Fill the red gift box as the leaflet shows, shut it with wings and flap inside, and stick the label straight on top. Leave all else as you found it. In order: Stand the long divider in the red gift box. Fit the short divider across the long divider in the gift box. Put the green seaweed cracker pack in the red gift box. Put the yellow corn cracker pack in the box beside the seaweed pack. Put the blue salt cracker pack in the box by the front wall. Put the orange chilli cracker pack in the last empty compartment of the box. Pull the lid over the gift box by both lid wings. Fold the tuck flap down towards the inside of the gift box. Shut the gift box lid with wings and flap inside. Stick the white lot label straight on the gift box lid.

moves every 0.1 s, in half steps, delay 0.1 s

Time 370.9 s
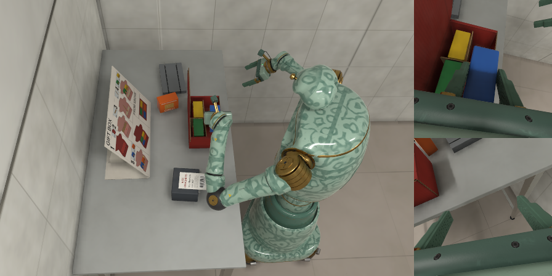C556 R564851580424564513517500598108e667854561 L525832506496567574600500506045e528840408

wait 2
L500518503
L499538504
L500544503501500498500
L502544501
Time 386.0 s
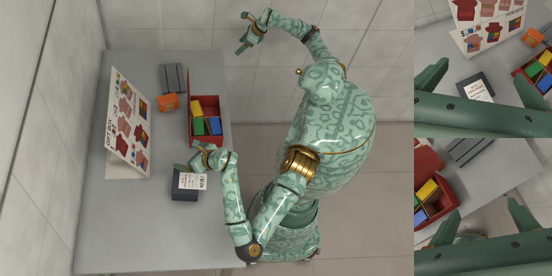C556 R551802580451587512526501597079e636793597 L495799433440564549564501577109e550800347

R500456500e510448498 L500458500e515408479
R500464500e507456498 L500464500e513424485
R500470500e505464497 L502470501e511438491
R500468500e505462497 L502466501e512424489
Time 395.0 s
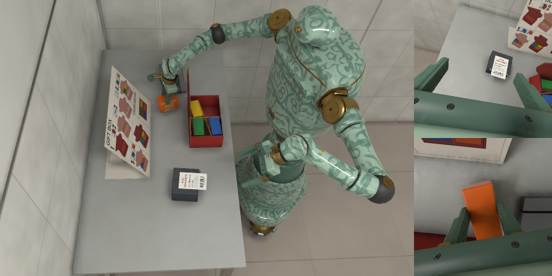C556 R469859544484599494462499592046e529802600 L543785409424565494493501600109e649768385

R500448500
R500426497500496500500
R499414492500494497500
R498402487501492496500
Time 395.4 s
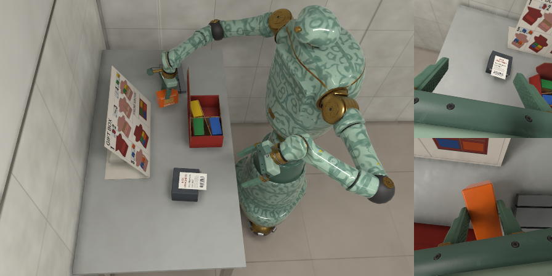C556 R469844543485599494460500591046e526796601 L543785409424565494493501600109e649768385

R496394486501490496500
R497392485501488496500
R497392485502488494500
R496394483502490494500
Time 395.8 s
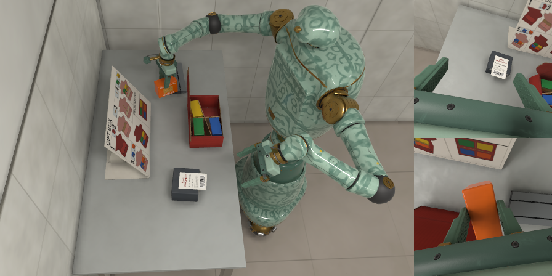C556 R468821540489599494452500588046e521784598 L543785409424565494493501600109e649768385

R496392483501488496500
R500392484503488497500
R507392482501488498500
R516394482500486497500
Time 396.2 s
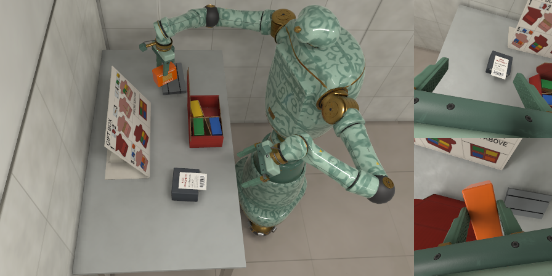C556 R468798537491599495444500583046e517769592 L543785409424565494493501600109e649768385

R525396480498484499500
R541404477497484500500
R559416474496484502500e508434509
R577438474495484503500e513450524
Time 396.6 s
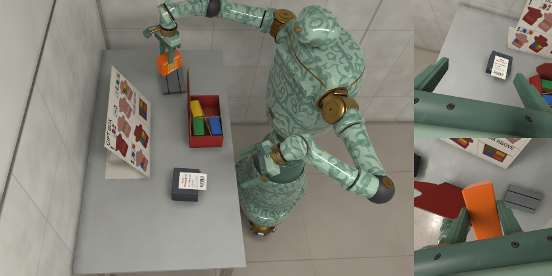C556 R477777532492599492434500575046e518754591 L543786409424565494493501600109e649768385

R593458474493484505500
R600480475492484506500
R605500476492484506500
R603514478493484505500
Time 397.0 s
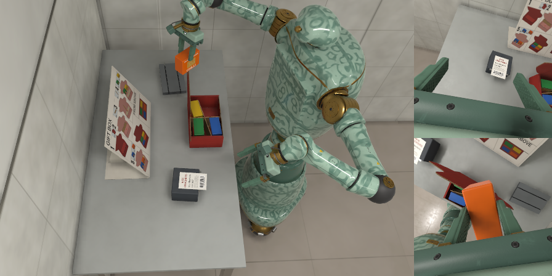C556 R499772527487598486426500567046e520751599 L543785409424565494493501600109e649768385

R599526479495480503500
R587546485497474500500
R570570492501470498500
R538590501507466495500
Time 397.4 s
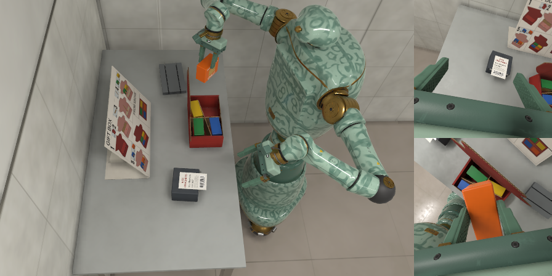C556 R518782524488598482414499552046e520757601 L543785409424565494493501600109e649768385

R509600511509466492500
R501604514508466494500
R507606516505464497500
R514604517501464498500
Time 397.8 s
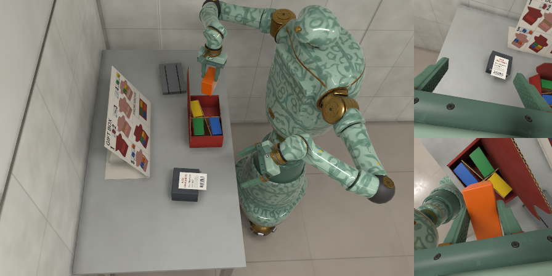C556 R519805526497599486404501526046e521775603 L543785409424565494493501600109e649768385

R516602519497464500500e531600522
R517598517497466500500
R518592516497468500500e543590518
R514570512497476500500e539570513
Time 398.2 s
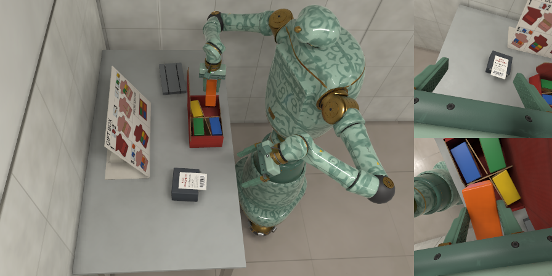C556 R522827530501599483400501500046e529797608 L543785409424565494493501600109e649768385

R510546506497484500500
R506520502499492502500
R503504503
hold
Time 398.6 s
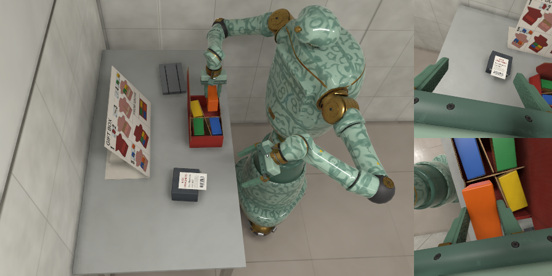C556 R524834531502598482400500493046e533802609 L543785409424565494493501600109e649768385

hold
R500518500
R501538498502502501500
R501546498
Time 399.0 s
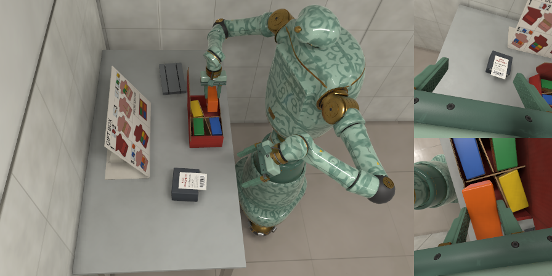C556 R524838530501599483400500493046e535805609 L543785409424565494493501600109e649768385

R502544501500502500500
R502544501
R502542501
R502538501
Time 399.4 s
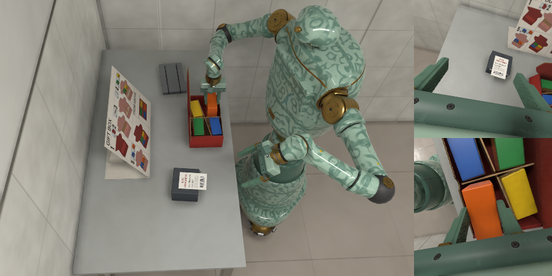C556 R524848530501599483400500494046e539811609 L543785409424565494493501600109e649768385

R502532501
R500518500
R500506500
hold
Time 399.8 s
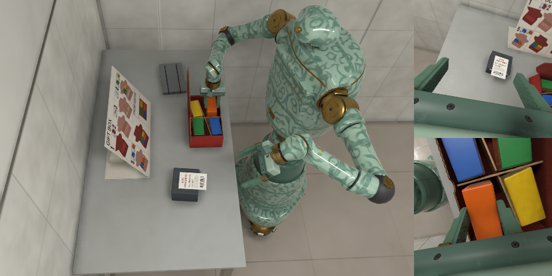C556 R523853530501598483400500494046e542814609 L543785409424565494493501600109e649768385

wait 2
R502502501
R502508501
R502510501
R502510501
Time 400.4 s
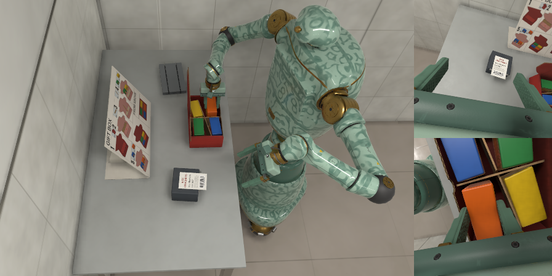C556 R524854530501598483400500494046e542815609 L543785409424565494493501600109e649768385

R500508500e508510497
R500508500
R502510501
R502510501
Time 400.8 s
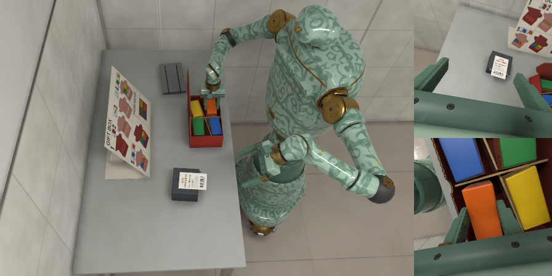C556 R524857530501598483400500494046e544816609 L543785409424565494493501600109e649768385

R502510501
R502510501
R500506500
hold
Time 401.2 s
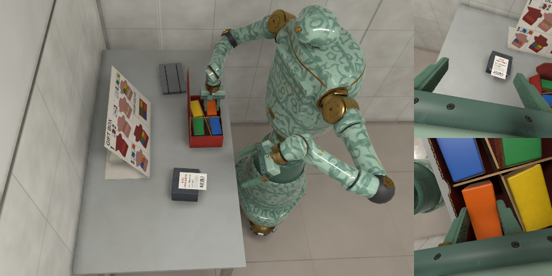C556 R524859530501598483400500494046e545817609 L543785409424565494493501600109e649768385

hold
R502500501500498500510
R502502501500498500504
hold
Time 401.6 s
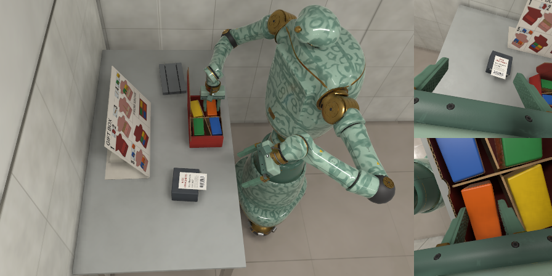C556 R524859530501599483400500494055e545817609 L543785409424565494493501600109e649768385

hold
R500498500
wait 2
R500496500
R500478500
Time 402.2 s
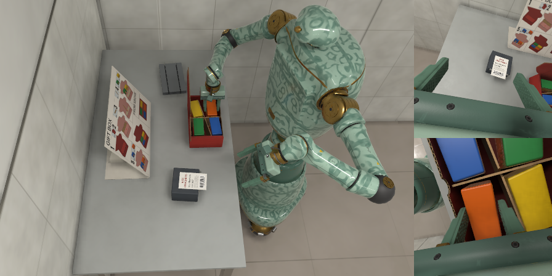C556 R524859531501599483400500494050e545817609 L543785409424565494493501600109e649768385

R500458500500500500497
R500446500
R500438500501502498490
R500430500
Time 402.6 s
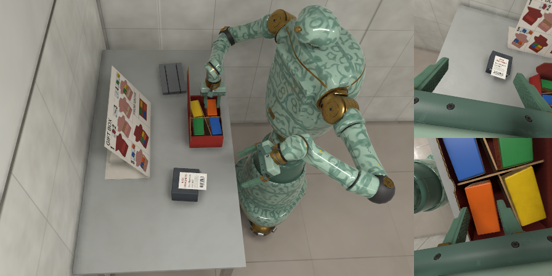C556 R524850531501599483400500494037e539811609 L543785409424565494493501600109e649768385

R498428499500500500494
R500442500
R500460500
R501480498
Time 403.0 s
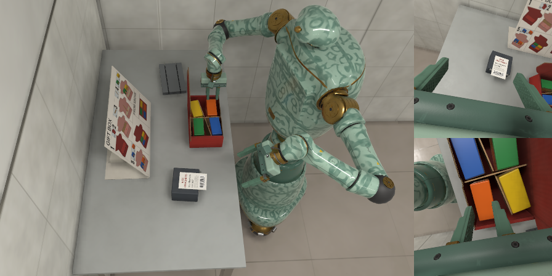C556 R524836531501599483400500494031e533802609 L543785409424565494493501600109e649768385

R501494498
R500498500
hold
B499500499
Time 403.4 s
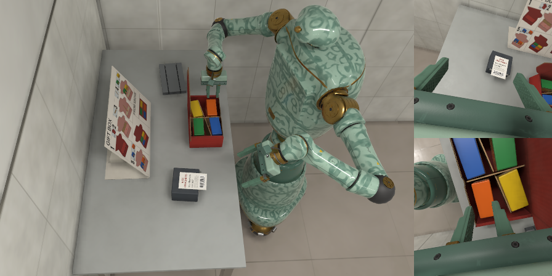C556 R524834530501599483400500494031e533802609 L543785409424565494493501600109e649768385

B493500490
B483500473
B472501457
B465502447
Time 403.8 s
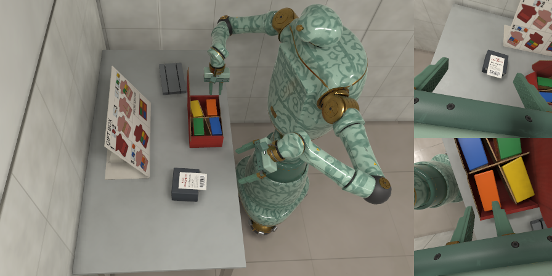C556 R531834540500599483400500502031e547802618 L541786417424565500500501600109e646768385

B462502442
B463502444
B469502452
B479501468
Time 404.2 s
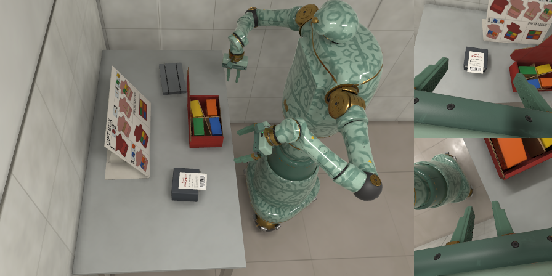C556 R551834559497599483402500518031e579802633 L541785436425565512517501599109e638768387

B490500486
hold
hold
hold
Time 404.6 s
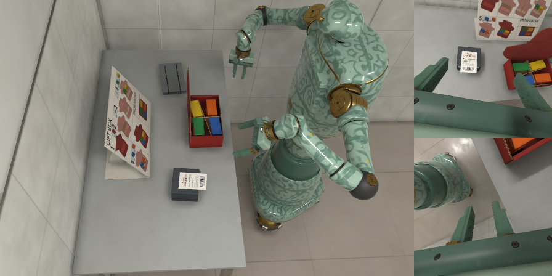C556 R554834561497599484402500521031e584802635 L540786439425565514519501598109e637768388

hold
hold
hold
hold
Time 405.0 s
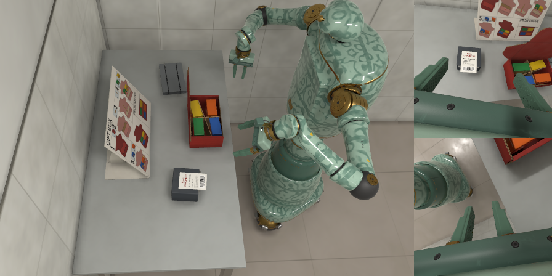C556 R554834561497599484402500521031e584802635 L541785439425565514519501598109e637768388

hold
hold
R496494499498508496500 L495504503504494495500
R491490498497516492500 L488510508508486491493
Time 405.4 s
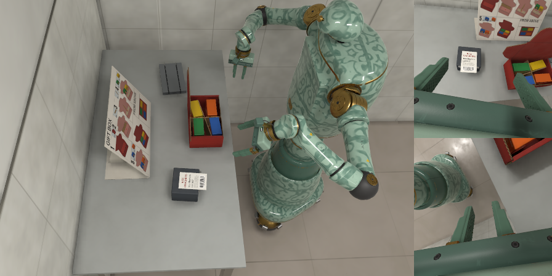C556 R554834561497599483403501523031e583801635 L540786439426565514517499598109e634772388

R487488494496524489500 L480516514512480486500
R485484493495530488500 L476518519514474483495
R484482494493532486500 L475518520516472482500
R484482494495532485500 L476516519513474482494
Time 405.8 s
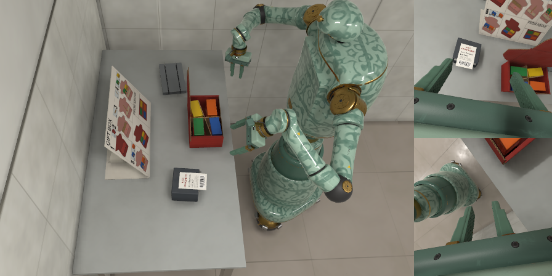C556 R551831560503598479410512542031e581798634 L535790443432573508498487599097e618783393

R484482494495532485500 L477518520513474482500
R484482494493532486500 L479520519516472482495
R484482494493534486500 L479518519516472482500
R483482496495532485500 L477518520516472482494
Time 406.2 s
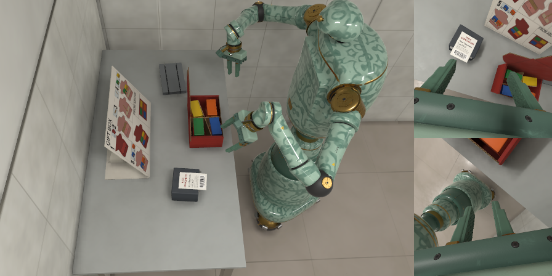C556 R547827559509596473426524563031e578795634 L530794447442581504475478594086e605784399

R480484496496530483500 L477518520516472482500
R479486497496532483500 L476518519514474483495
R479486500496532483500 L476516519514474483500
R477486502496532483500 L479516522516472482495
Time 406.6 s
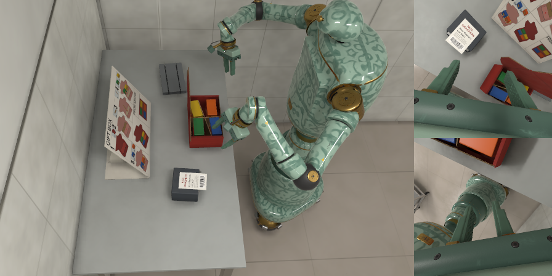C556 R542824558515593468447535577031e576792633 L524798451453588503453472584075e596784405

R475488505499530483500 L479516522516472482500
R475490505500530482500 L479518519514474483494
R475490505498530480500 L477518520516474485500
R474490506497530482500 L477516520516472485495
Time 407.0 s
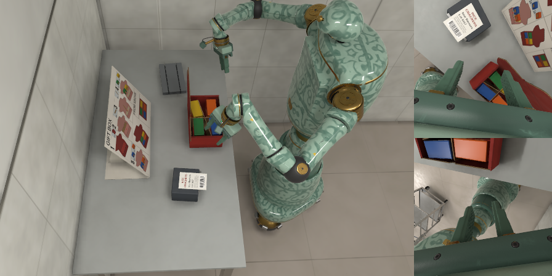C556 R536821559520591463473542587031e574789632 L519803456465593506433471568064e588782410

R471492509497528482500 L479516522516472482500
R471494512498528480500 L479516522516474482494
R471494512500530479500 L476516522514474483500
R470494511500530479500 L478516523514472483495
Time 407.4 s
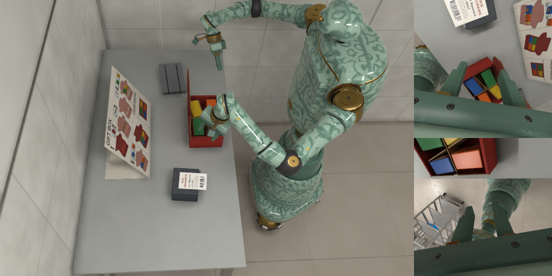C556 R529820561525586456500545589031e572786630 L514807460477597511416474548053e582781417

R468494512500528479500 L478516523516472485500
R468496512500528479500 L476514522516474485495
R468496512501528480500 L477516520516474482500
R468498512501528480500 L479516522516472482494
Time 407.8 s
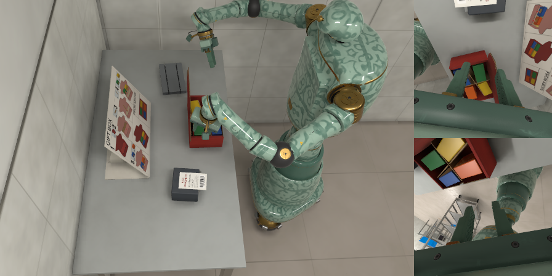C556 R522819564529582451527542586031e569784627 L508810465487597519405482527043e577780424

R470498511500528479500 L478514523516472485500
R471496509500530479500 L476514525516474485495
R471498509500530482500 L478514523514474483500
R471498509501530483500 L480512520513476485500
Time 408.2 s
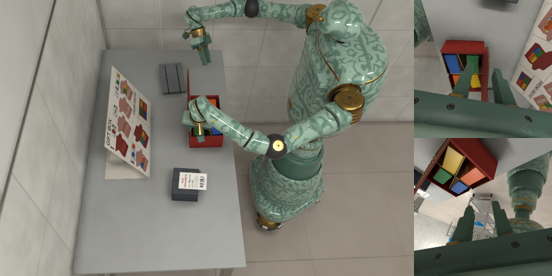C556 R515819566530577444552536577031e567782623 L503814470496596529400494505032e572779432

R471498507501530483500 L484508515509482489500
R472500505500530482500 L489506509505488494500
R473500504501532483500 L496502505503494497500
R473502504502532486500 L499500502503498500497
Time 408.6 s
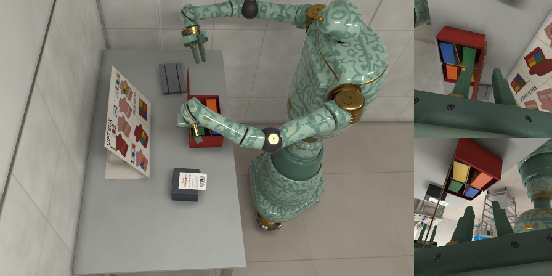C556 R508819567527573437574526562031e565781620 L500816473499594534400501494032e570778437

R476502503502532486500e495510490 L501498498502500501497
R476502503500532484500
R476504500502534486500
R476504500502534486500
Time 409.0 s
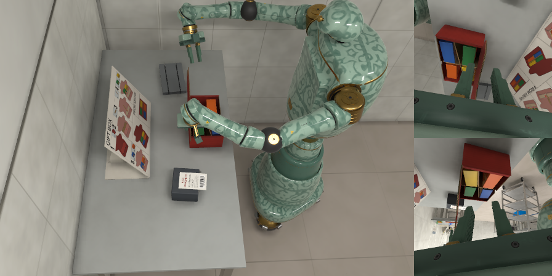C556 R502819568519571432589516542031e564782618 L500816473498594534400500494029e570779436

R476504500502532486500
R477504499503532487500
R477504499503532487500
R480504502502530488500
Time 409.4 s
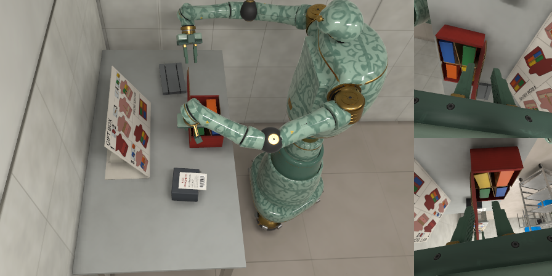C556 R497820568510571430598505518031e564782618 L500816473498594534400500494029e570779436

R486502501502522491500
R490502502500514494500
R494500500500508497500
hold
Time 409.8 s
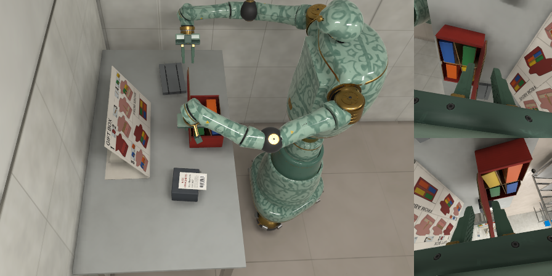C556 R494821568505571429600500506031e564782618 L500816473498594534400500494029e570779436

hold
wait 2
R503500500
hold
hold
